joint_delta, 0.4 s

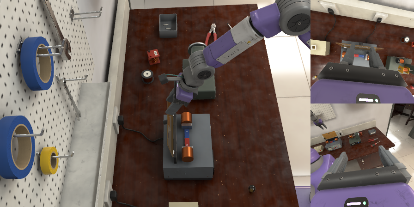R joints -1 11 -17 120 61 68 48, 405 -97 482, 20 92 -33, 98 -20 2, 94. L joints 86 14 -7 99 13 21 165, 21 727 326, 2 45 -89, 100 -4 0, 42. Torso joints 373. Camera -809 678 1408, 61 8 -79, 2 -100 -8

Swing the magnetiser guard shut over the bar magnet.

L444548434458506527535500
